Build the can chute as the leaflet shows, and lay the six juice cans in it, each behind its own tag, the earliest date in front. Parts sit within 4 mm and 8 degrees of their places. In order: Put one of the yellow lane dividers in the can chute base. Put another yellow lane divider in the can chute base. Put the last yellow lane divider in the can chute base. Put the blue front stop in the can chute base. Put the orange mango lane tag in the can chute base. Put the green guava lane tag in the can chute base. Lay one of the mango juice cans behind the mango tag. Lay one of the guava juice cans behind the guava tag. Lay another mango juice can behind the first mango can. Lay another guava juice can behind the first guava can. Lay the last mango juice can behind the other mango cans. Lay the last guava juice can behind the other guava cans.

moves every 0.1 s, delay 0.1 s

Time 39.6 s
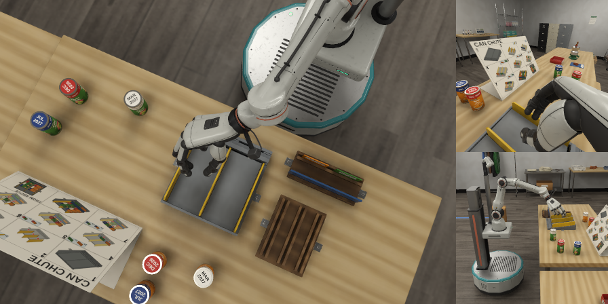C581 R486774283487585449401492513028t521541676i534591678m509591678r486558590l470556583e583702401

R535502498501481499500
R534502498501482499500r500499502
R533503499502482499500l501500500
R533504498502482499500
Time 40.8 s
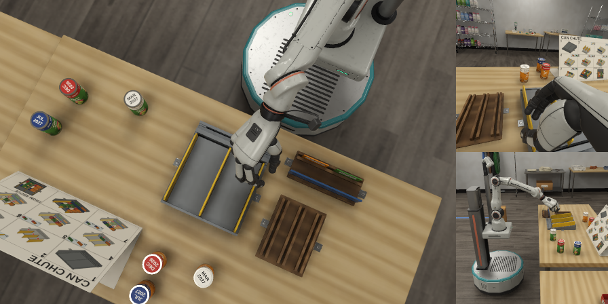C581 R532779281526589462422496437028t521541676i534591678m509591678r486557594l470555585e592700414

R538506496502481499500
R538506496501482499500
R540507497501483498500
R540507497502484498500
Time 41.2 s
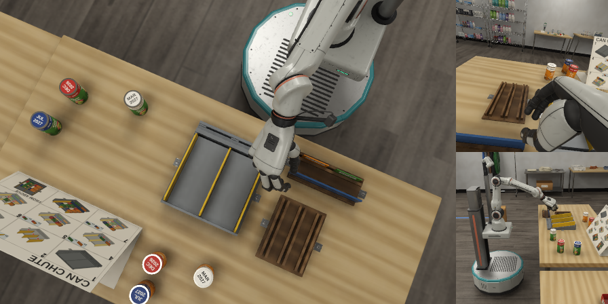C581 R549782280536589473442498418028t521541676i534591678m509591678r486557594l470555585e591700413

R533505497501487498500
R522503498500491499500
R511502500
hold
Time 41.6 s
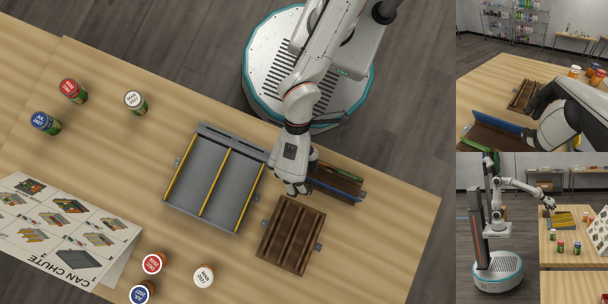C581 R562784279541589482459500409028t521541676i534591678m509591678r486557594l470555585e591700411

hold
hold
hold
R502503501t500502501i500497500m500497500
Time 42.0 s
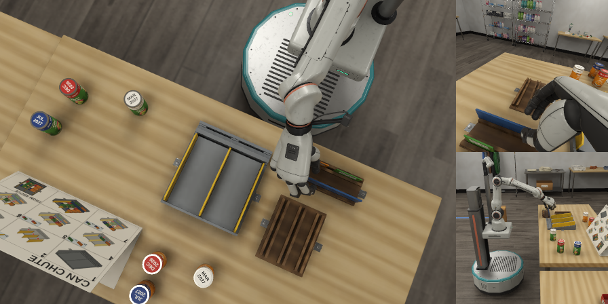C581 R563785279541589482460500409028t521541676i534591678m509591678r486557594l470555585e591700411

R504507501t500504501i500495500m500495500
R507514500500499499500t500504500i500495500m500495500
R509519499t500506500i500494500m500495500
R508517499t500506500i500494500m500495500
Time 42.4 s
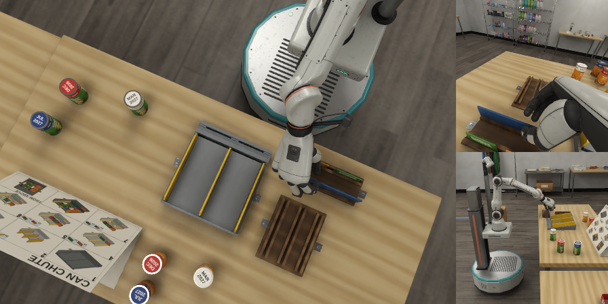C581 R566789279542589483460501408019t521545677i534586678m509586678r486557594l470555585e591700411

R505509499t500505500i500494500m500495500
R503504500t500505500i499494500m500495500
Rt500505500i499494500m500495500
Rt500505500i500494500m500495500
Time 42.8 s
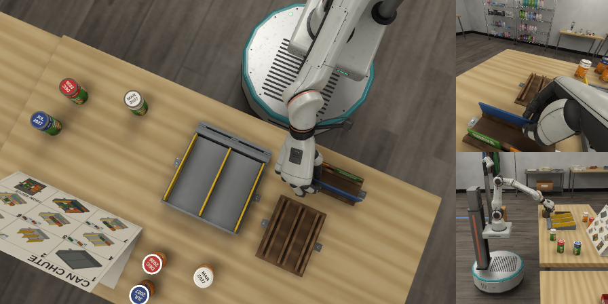C581 R568793278542589482460501408005t522552677i534578679m509579678r486557594l470555585e590700409

Rt500501499i500498499m500498499
Rt500508497i499496498m500497498r500500499l500500499
Rt501515495i498494497m500495497r500500496l501500496
R500497501t502519494i498492497m499493497
